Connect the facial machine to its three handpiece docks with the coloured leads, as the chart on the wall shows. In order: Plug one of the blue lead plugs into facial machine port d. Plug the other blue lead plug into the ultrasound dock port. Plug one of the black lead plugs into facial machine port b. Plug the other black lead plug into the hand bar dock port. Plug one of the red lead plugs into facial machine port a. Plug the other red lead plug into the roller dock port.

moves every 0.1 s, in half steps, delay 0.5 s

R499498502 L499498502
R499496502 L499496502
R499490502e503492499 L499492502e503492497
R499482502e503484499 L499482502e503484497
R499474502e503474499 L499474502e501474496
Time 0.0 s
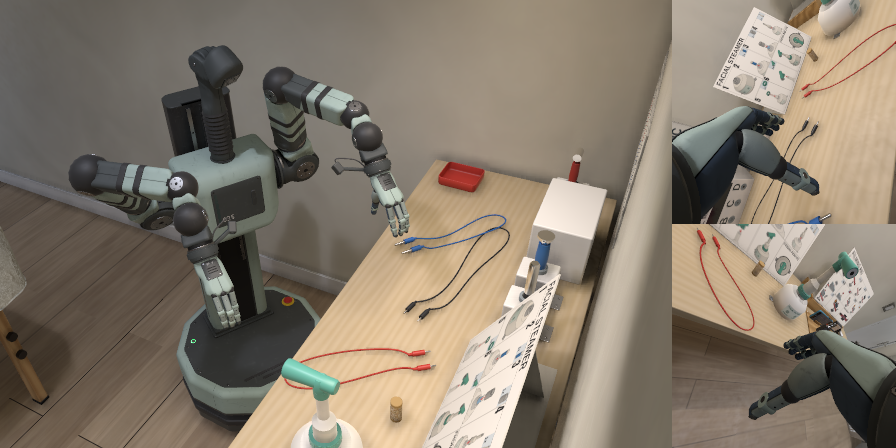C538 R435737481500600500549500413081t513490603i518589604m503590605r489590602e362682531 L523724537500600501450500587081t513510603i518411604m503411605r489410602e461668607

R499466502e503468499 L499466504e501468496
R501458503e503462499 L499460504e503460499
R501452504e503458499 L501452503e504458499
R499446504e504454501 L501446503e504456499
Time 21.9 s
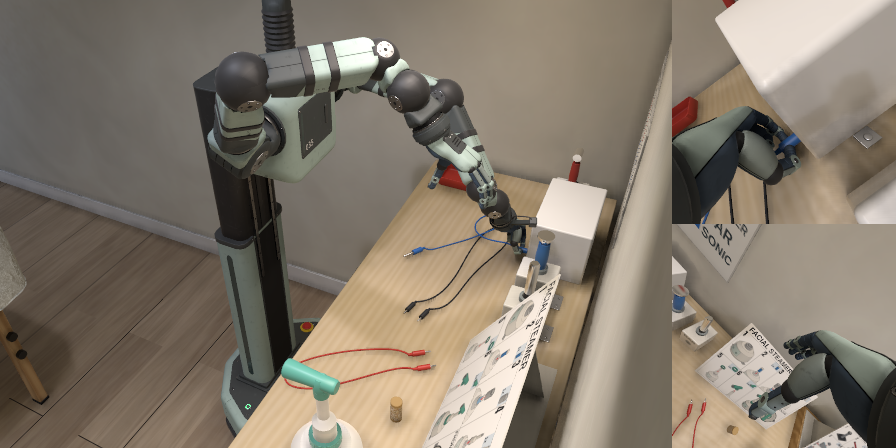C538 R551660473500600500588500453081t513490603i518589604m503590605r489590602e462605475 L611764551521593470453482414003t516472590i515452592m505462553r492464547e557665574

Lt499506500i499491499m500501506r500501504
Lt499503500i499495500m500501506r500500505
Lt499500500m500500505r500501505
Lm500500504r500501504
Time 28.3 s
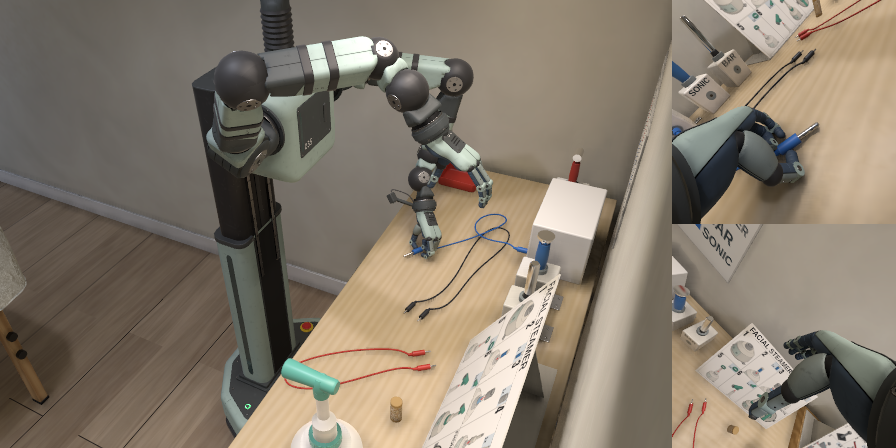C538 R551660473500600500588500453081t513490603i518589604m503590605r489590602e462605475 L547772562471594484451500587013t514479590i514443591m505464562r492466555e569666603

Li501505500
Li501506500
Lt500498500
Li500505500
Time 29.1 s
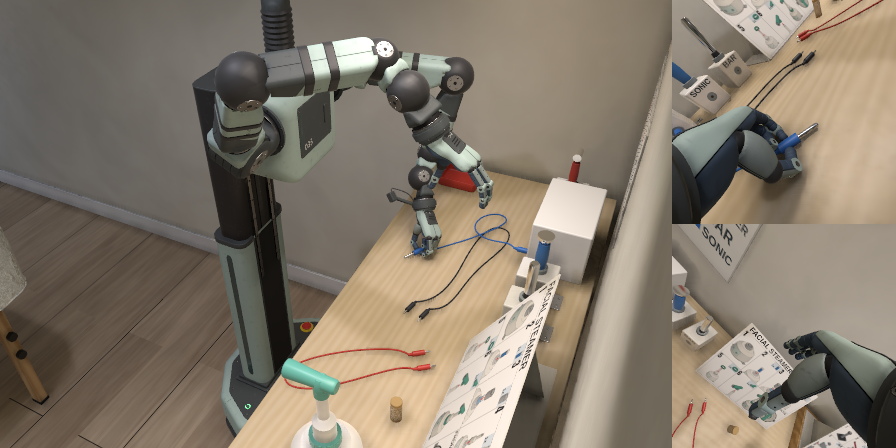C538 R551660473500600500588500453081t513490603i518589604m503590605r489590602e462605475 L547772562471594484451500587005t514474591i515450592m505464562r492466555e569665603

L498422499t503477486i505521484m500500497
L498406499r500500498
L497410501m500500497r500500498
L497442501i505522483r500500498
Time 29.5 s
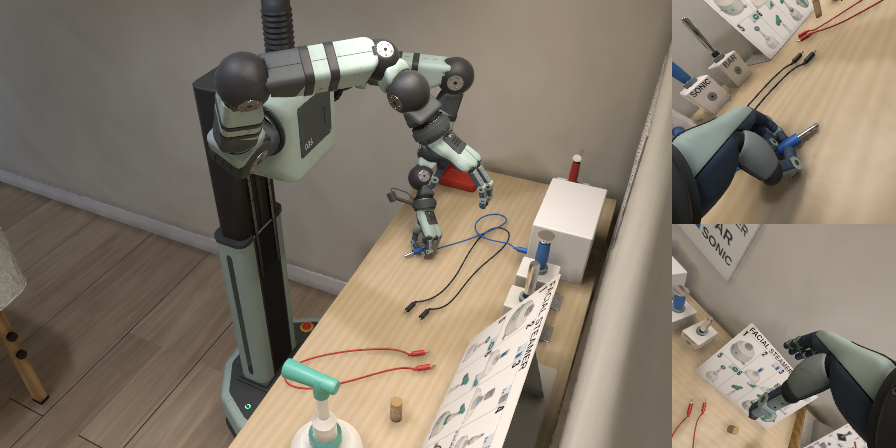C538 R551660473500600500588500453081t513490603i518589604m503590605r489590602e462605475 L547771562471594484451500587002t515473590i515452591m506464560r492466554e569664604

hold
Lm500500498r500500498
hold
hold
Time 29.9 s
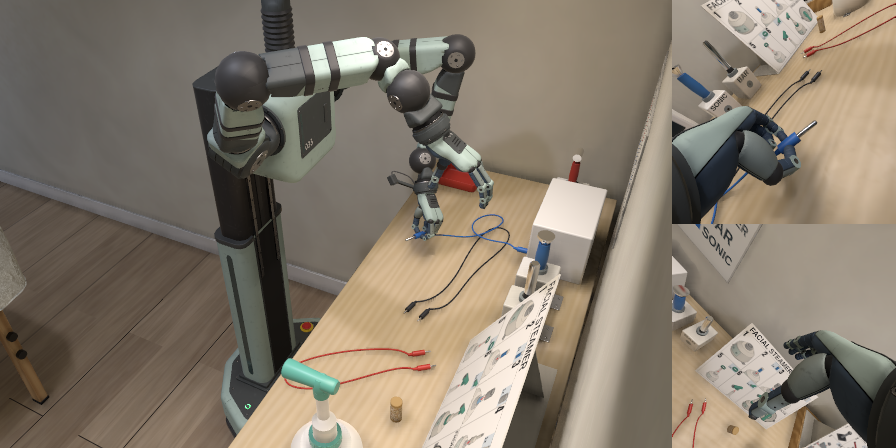C538 R551660473500600500588500453081t513490603i518589604m503590605r489590602e462605475 L547753562472595484451500587001t515472590i515452591m506463557r492466551e567646605

Lm500499498r500499499
B501497500
B502488500
Lr500499499 B505474500
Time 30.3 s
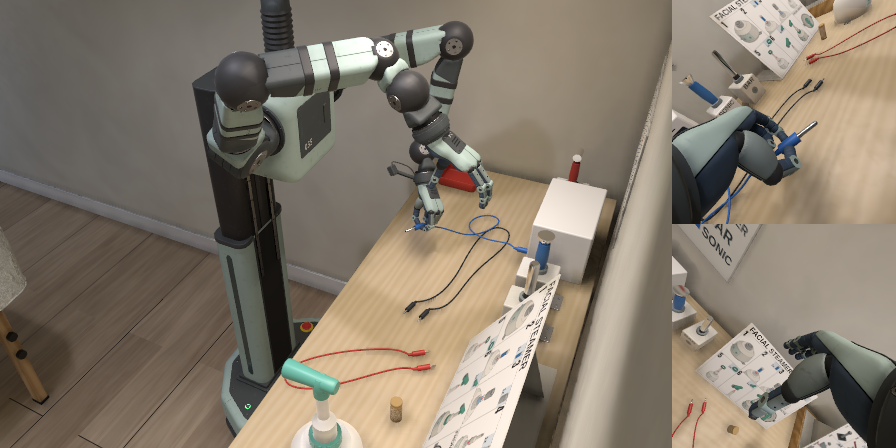C538 R551660473500600500588500453081t513490603i518589604m503590605r489590602e462605475 L547751562471595484451500587002t515472590i516452592m506463555r492466549e567643605

B507461499
B509452499
B510445498
B510442499
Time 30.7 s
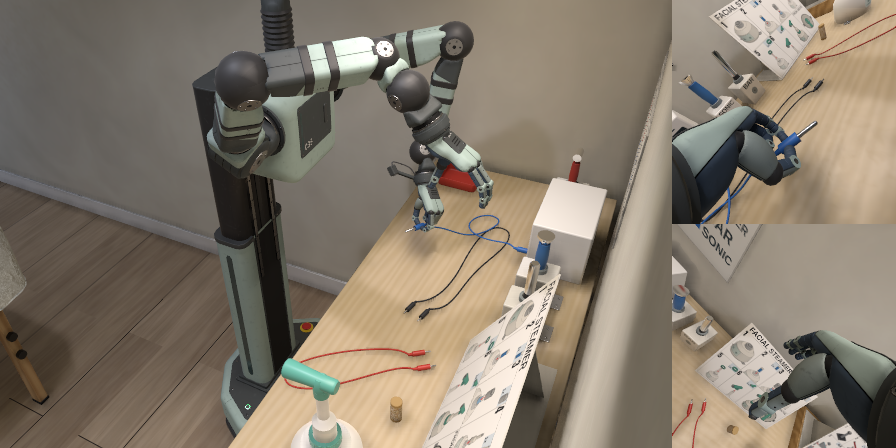C538 R551660472500600499588500453081t513490603i518589604m503590605r489590602e461605474 L547751561471594484451500587002t515472590i516452592m506463553r492465548e566643604

B510443499
B510447499
B509454499
B506466499
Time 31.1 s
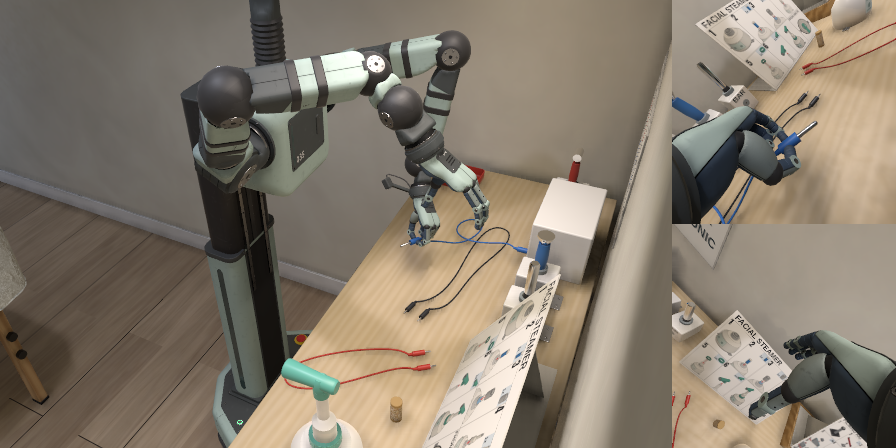C538 R544661451500600500588500453081t513490603i518589604m503590605r489590602e455606455 L541751541471595484452500587002t515472590i516452592m506462553r492464547e560643584

B504479499
B501491500
hold
hold
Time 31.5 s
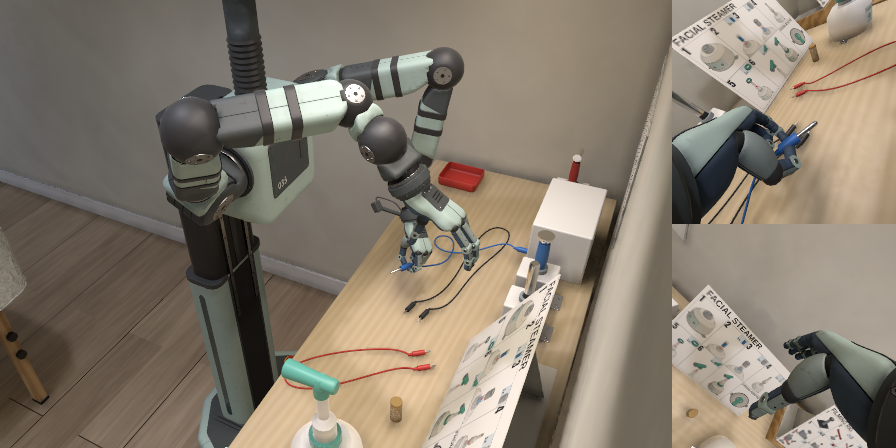C538 R537660429500600500588500453081t513490603i518589604m503590605r489590602e448605433 L534751519471595485452500588002t515472590i516452592m506462553r492464547e554643562

hold
hold
hold
hold
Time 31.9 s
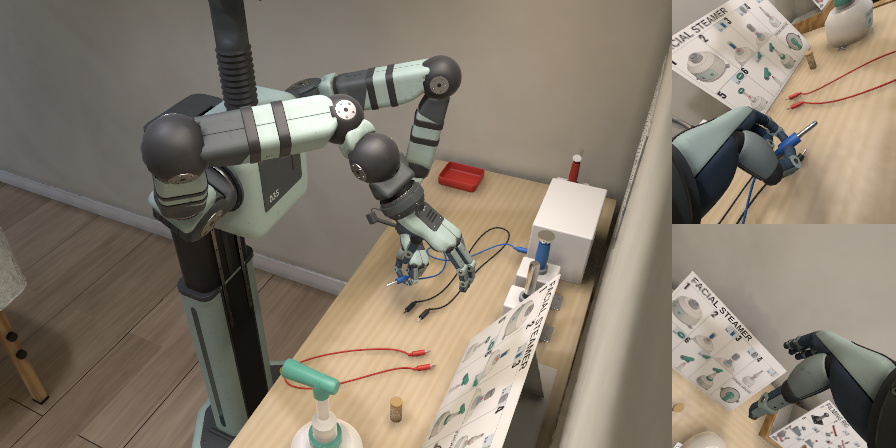C538 R535660424500600500588500453081t513490603i518589604m503590605r489590602e446605428 L532751513471595484452500588002t515472590i516452592m506462553r492464547e552643557

hold
hold
L509500510500488500500
L521500514499472502500
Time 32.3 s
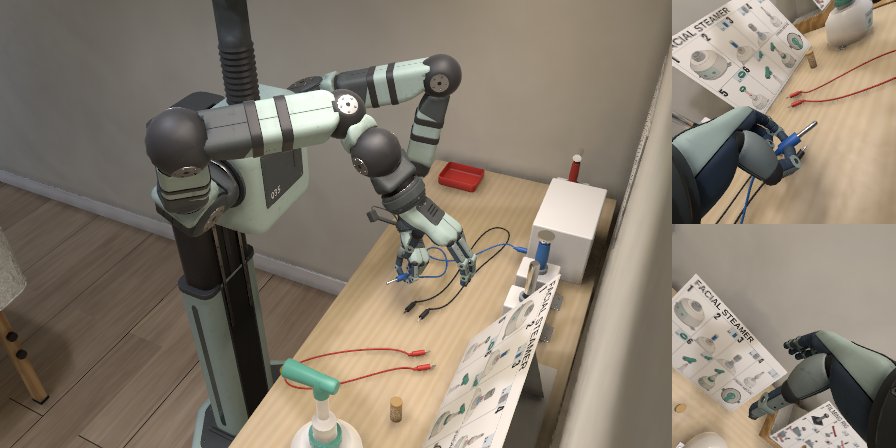C538 R536660425500600500588500453081t513490603i518589604m503590605r489590602e446605428 L532751514471595484452500588002t515472590i516452592m506462553r492464547e552643557

L530502517501460504500
L536502519501452504500
L539502522501448504500
L539502522501448504500
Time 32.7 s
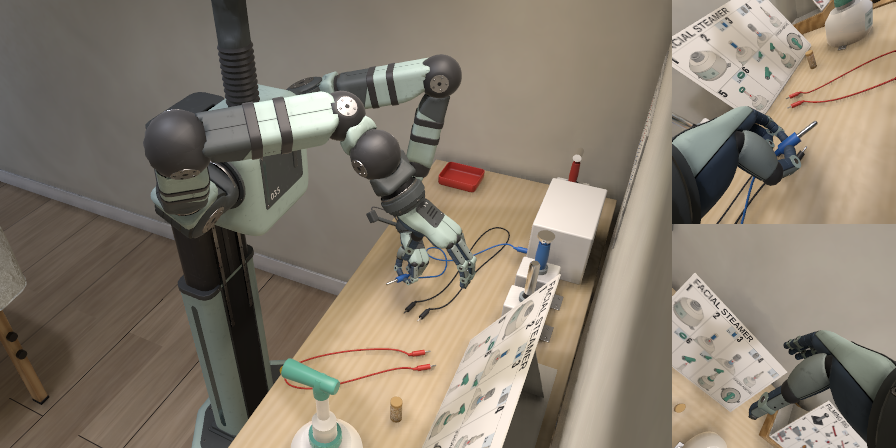C538 R535660425500600500588500453081t513490603i518589604m503590605r489590602e446605428 L533751514472595483449500586002t515472590i516452592m506462553r492464547e552643558

L539502522501448503500
L539500522501448503500
L539500522501448504500
L538502520501448504500
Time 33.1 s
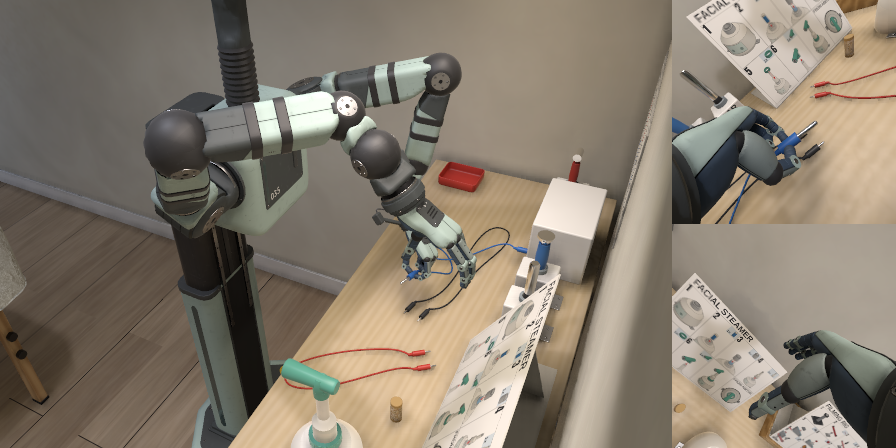C538 R536660425500600500588500453081t513490603i518589604m503590605r489590602e446605428 L541751518475594475424497565002t515472590i516452592m506462553r492464547e553644562

L538502520501448504500t502478485i505522481
L539500521501448504500
L539500521501446504500
L539502522501446504500
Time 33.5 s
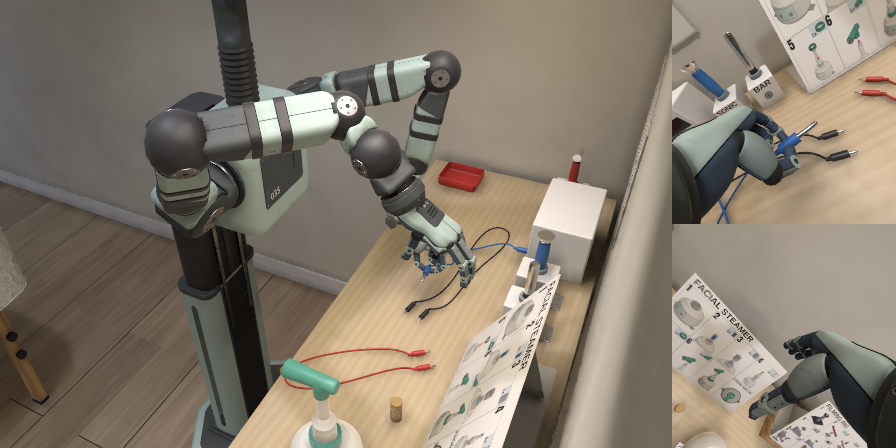C538 R536660425500600500588500453081t513490603i518589604m503590605r489590602e446605428 L550752522483593468405494532002t515472590i516452592m506462553r492464547e552642561

L538502520502446505500e493502461
L536504519502446505500e493506459
L534504518501446503500
L534506517501446503500
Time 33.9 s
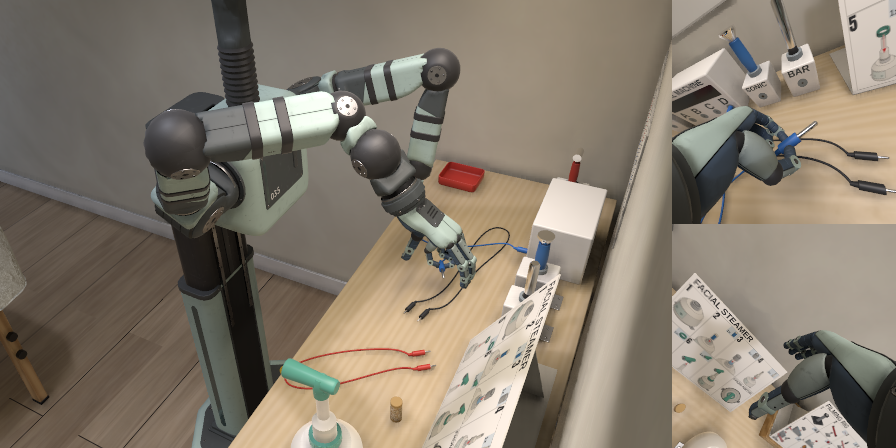C538 R536660425500600500588500453081t513490603i518589604m503590605r489590602e446605428 L559753526493593463401490494002t515472590i516452592m506462553r492464547e550639555

L541510517501446504500
L547518517501448504500
L554530515499448504500
L557538512497450503500
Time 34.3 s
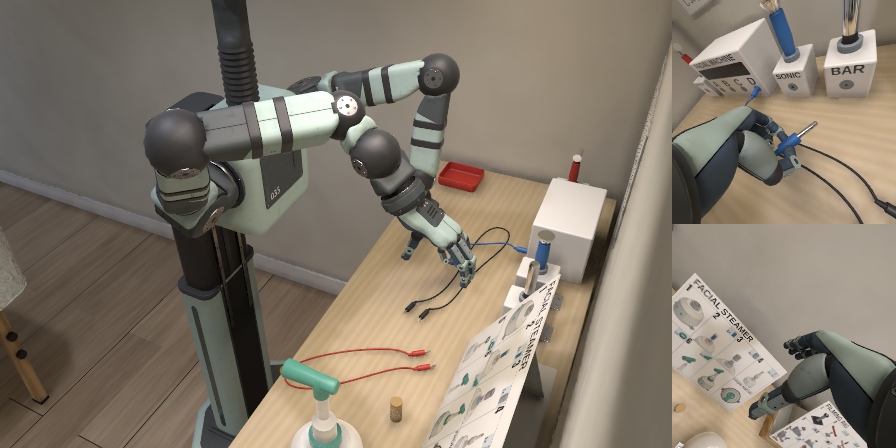C538 R536660425500600500588500453081t513490603i518589604m503590605r489590602e446605428 L567754530504593463411487457002t515472590i516452592m506462553r492464547e549640548

L549536507497458501500
L535526504499470502500
L516514502500482500500
L506504502
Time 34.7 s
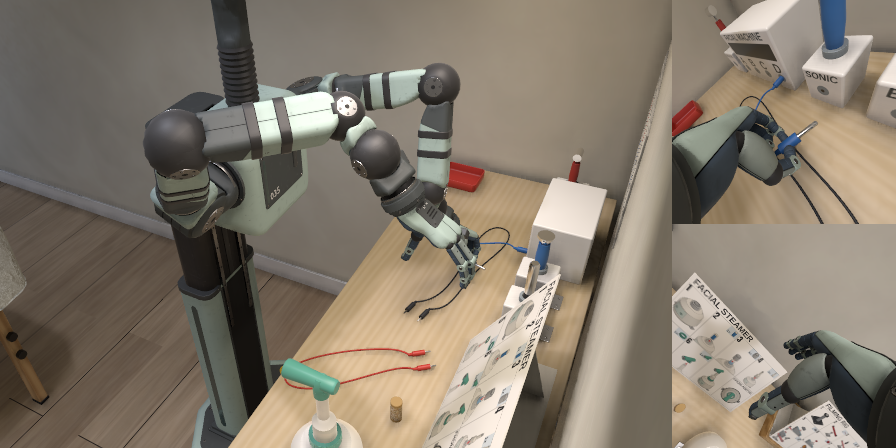C538 R535660425500600500588500453081t513490603i518589604m503590605r489590602e446605428 L577758533515593467434484427002t515472590i516452592m506462553r492464547e550645546

L500500500
hold
hold
hold
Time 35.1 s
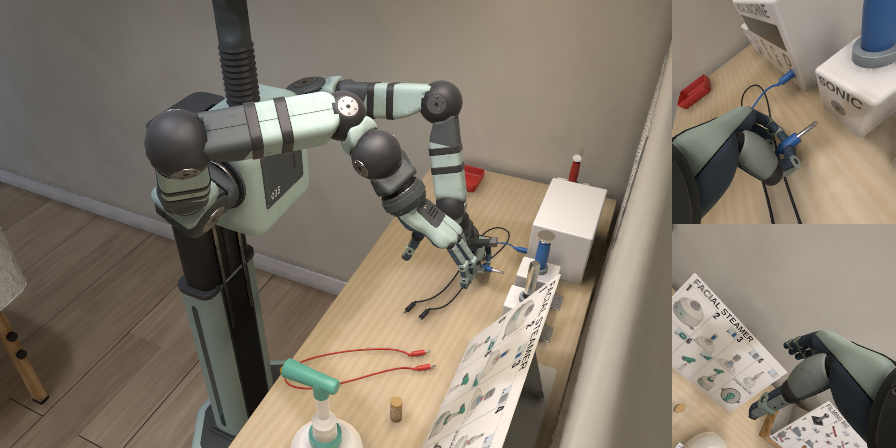C538 R536660425500600500588500453081t513490603i518589604m503590605r489590602e446605428 L586764534521593470453483413002t515472590i516452592m506462553r492464547e551653545

L506500496
L514500490
L518500485
L515500486
L512500491
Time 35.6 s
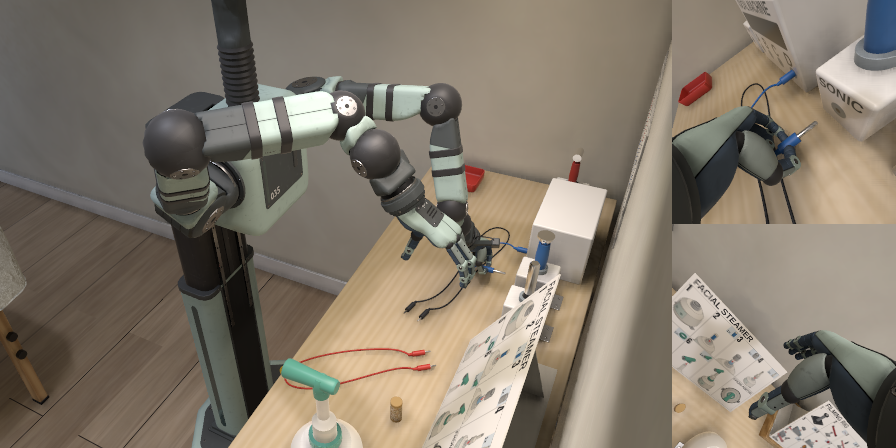C538 R535660425500600500588500453081t513490603i518589604m503590605r489590602e446605428 L586764533521593470454483413002t515472590i516452592m506462553r492464547e551654544

L506498496
hold
L499498502
hold
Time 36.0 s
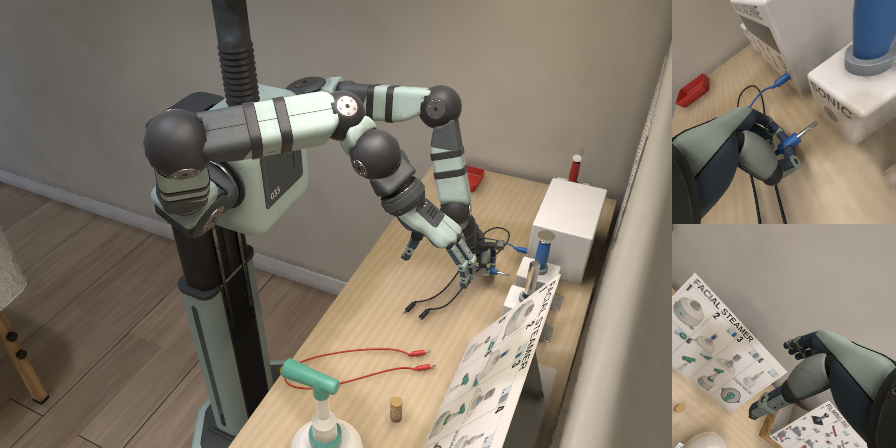C538 R535660425500600500588500453081t513490603i518589604m503590605r489590602e446605428 L589764531521593470454483413002t515472590i516452592m506462553r492464547e550655543

hold
hold
L502498501
L504498499
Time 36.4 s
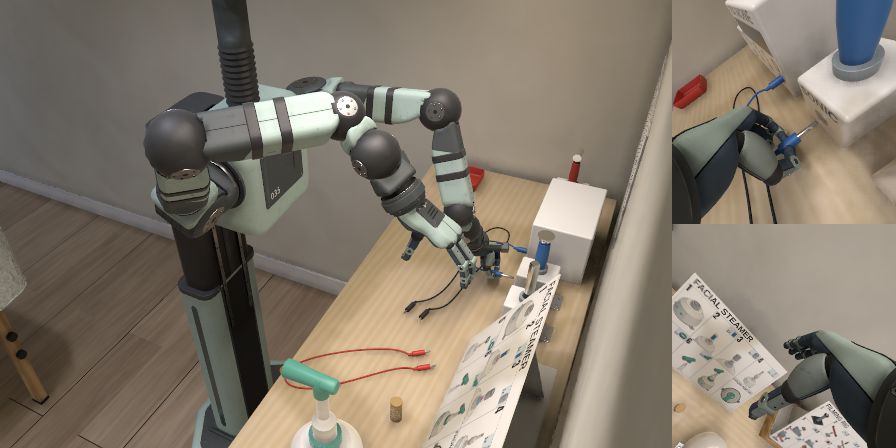C538 R535660425500600500588500453081t513490603i518589604m503590605r489590602e446605428 L591764530521593470454483413002t515472590i516452592m506462553r492464547e550655543

L507498498
L508498496
L508498496
L505498498
L503498499
hold
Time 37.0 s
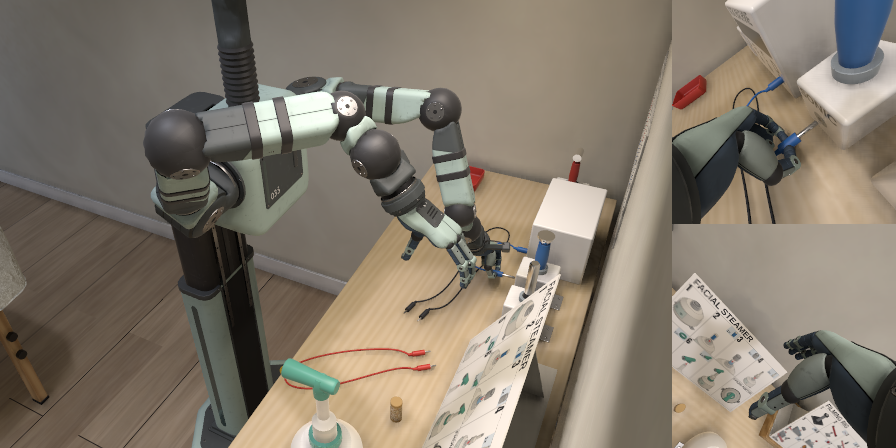C538 R535660425500600500588500453081t513490603i518589604m503590605r489590602e446605428 L591764530521593470454483413002t515472590i516452592m506462553r492464547e550656542

hold
hold
L502498501t502478486i505522480
L504498499
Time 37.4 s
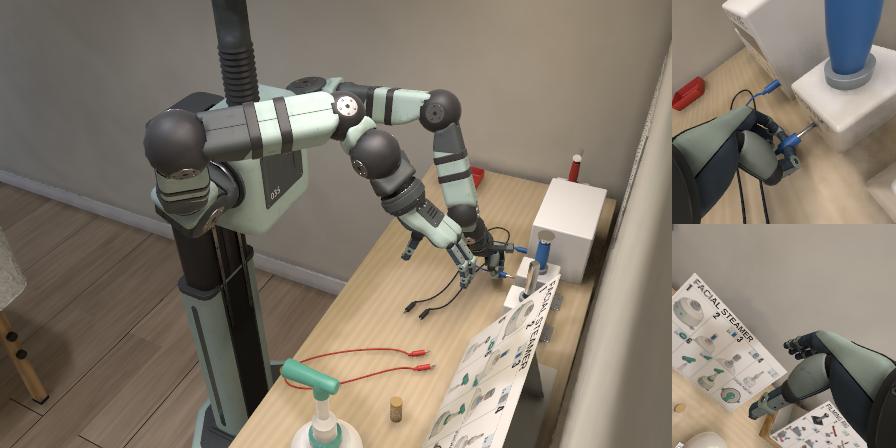C538 R536660425500600500588500453081t513490603i518589604m503590605r489590602e446605428 L593764529521593470454483413002t515472590i516452592m506462553r492464547e550656542

L507498498
L510498497
L510498497
L513496494
L516498491
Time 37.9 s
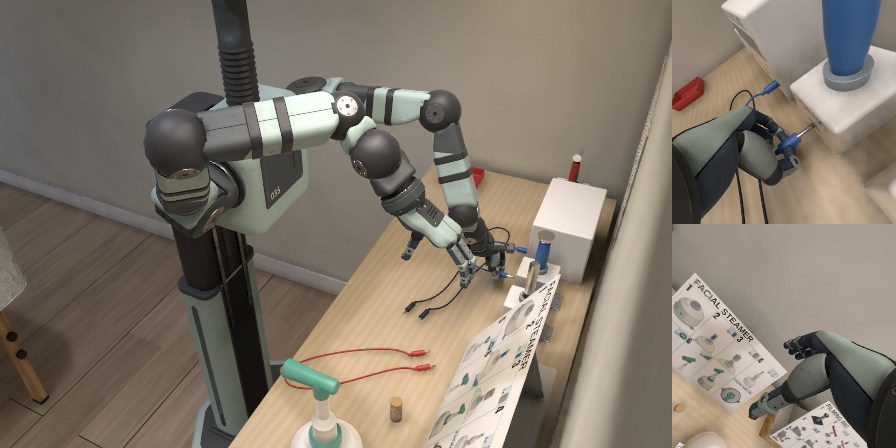C538 R535660425500600500588500453081t513490603i518589604m503590605r489590602e446605428 L594764529521593470454483413002t515472590i516452592m506462553r492464547e550656542

L517498489
L519496488
L522496485
L519500488
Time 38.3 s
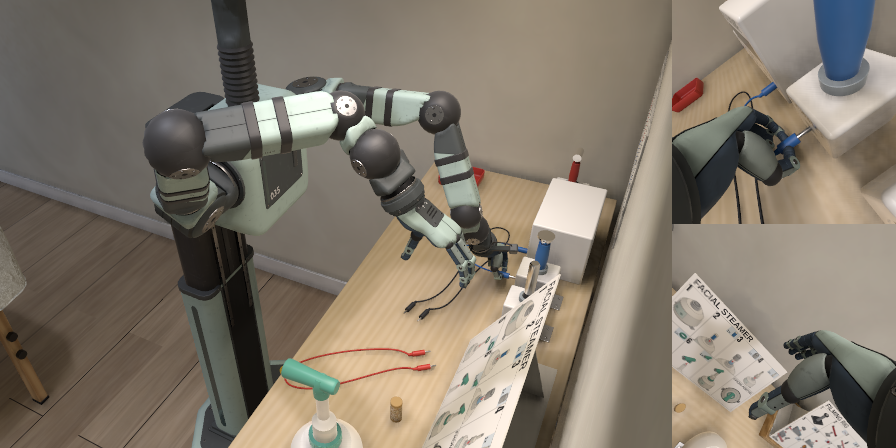C538 R535660425500600500588500453081t513490603i518589604m503590605r489590602e446605428 L595764529521593470454483413002t514472590i516452592m506462553r492464547e550657542

L522496487t505478486i505522483
L524496485
L525498483
hold
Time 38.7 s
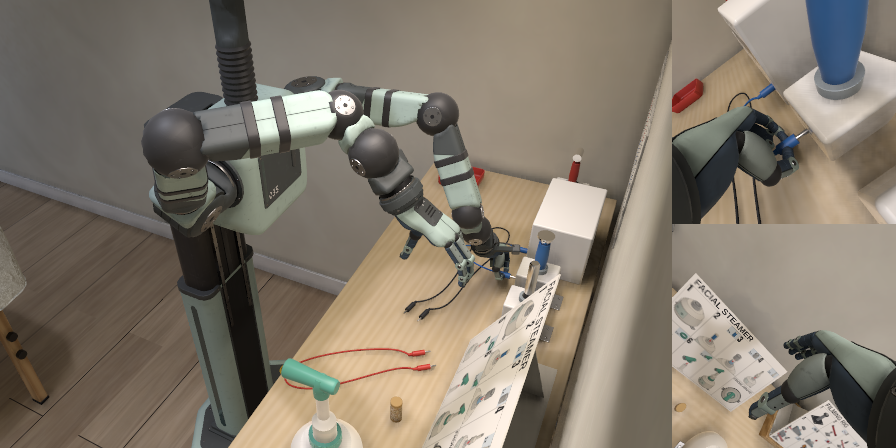C538 R535660425500600500588500453081t513490603i518589604m503590605r489590602e446605428 L597764527521593471454483413002t513472590i516452592m506462553r492464547e550658541

L520496486
L512498490
hold
hold
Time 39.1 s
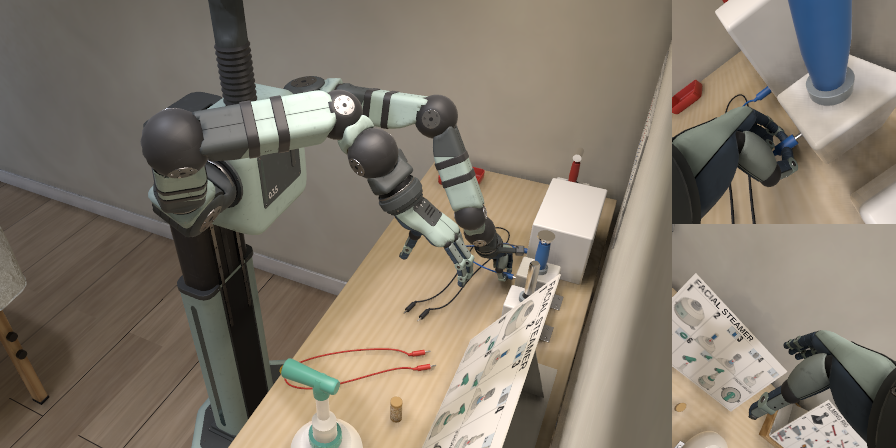C538 R535660425500600500588500453081t513490603i518589604m503590605r489590602e447605428 L598764527520594471454483413002t511471589i515452592m506462553r492464547e549659540

L497498501
L491498507
L491500507
hold
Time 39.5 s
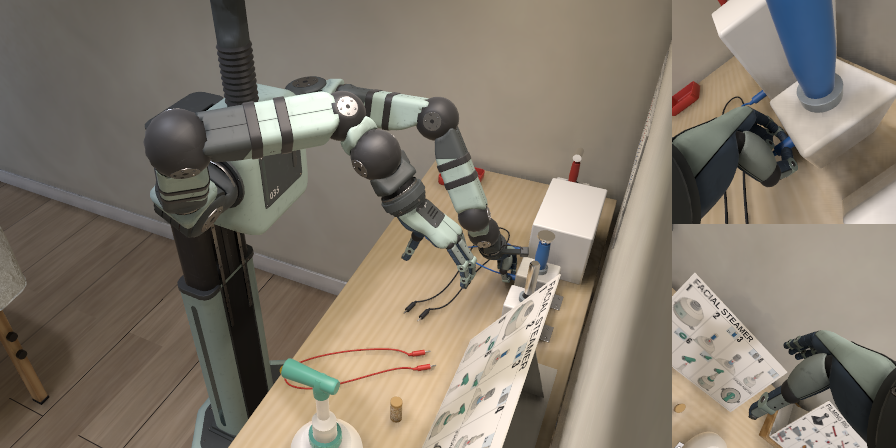C538 R536660425500600500588500453081t513490603i518589604m503590605r489590602e447605428 L600764526521593471454483413002t511471589i515452592m506462553r492464547e550659540

hold
hold
L494498504t503482489i504517487
L496498505t501494497i501507496
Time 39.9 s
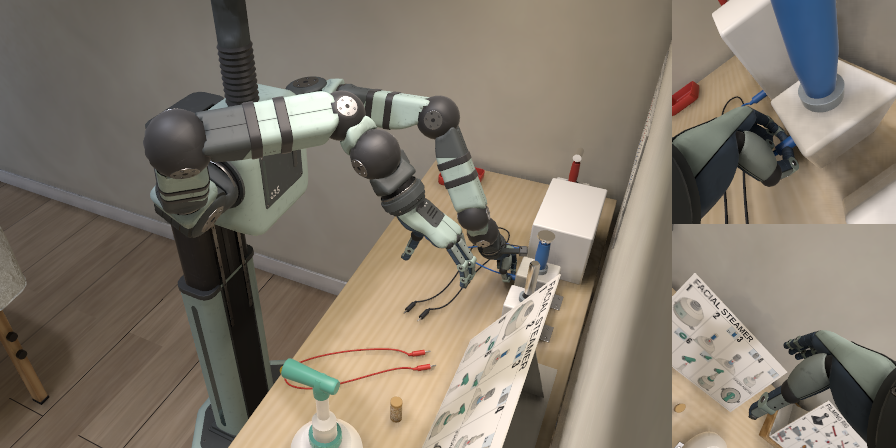C538 R536661424500600500588500453081t513490603i518589604m503590605r489590602e446605428 L600764526521593470454483413002t513472590i516452592m506462553r492464547e550658540

L496496505t500501500i500500501
Li500499500
hold
Lt500500499i500499499
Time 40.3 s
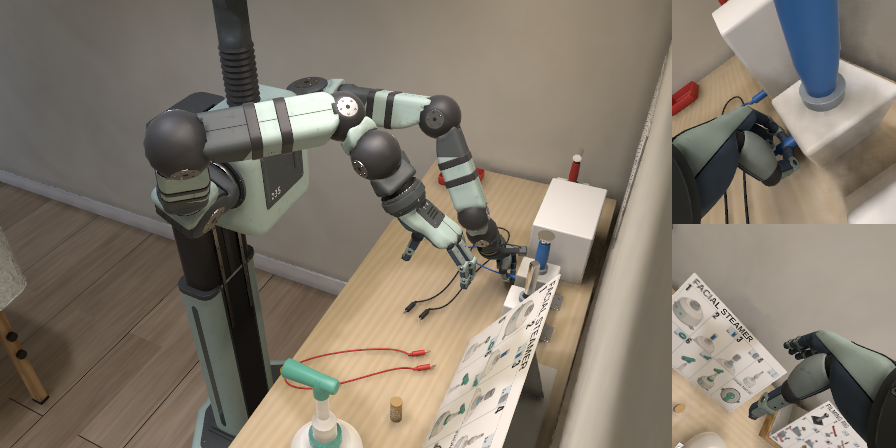C538 R536660425500600500588500453081t513490603i518589604m503590605r489590602e446605428 L600764526521593470454483413002t513472590i516452592m506462553r492464547e550658541

Lt500503499i500497499
Lt499507499i499492499m500501503r500501502
Lt500508500i499492499m500501506r500501504
Lt500504501i499495500m500501506r500502505
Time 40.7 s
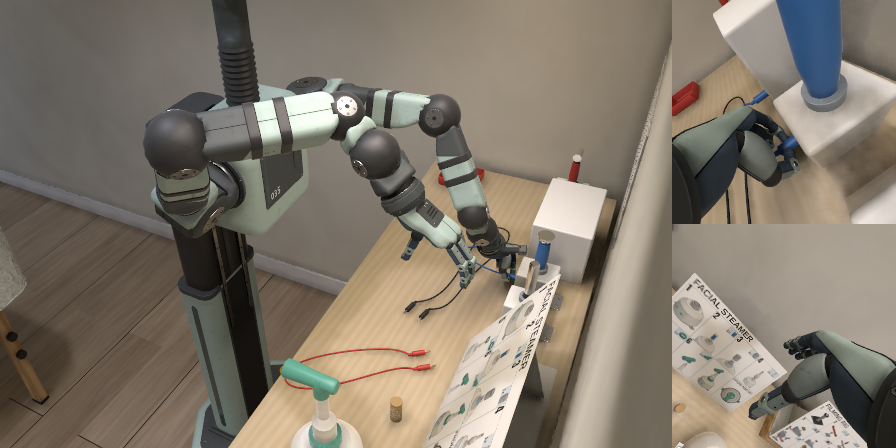C538 R535660425500600500588500453081t513490603i518589604m503590605r489590602e446605428 L599764526521593470454483413005t514474591i515451593m506462553r492464547e550658541

L497494501t501499501m500500505r500501505
L485472505500502500500m500500504r500501504
L470450513500506500500r500500503
L450436514500512500500
L435438511501520498500t500499500
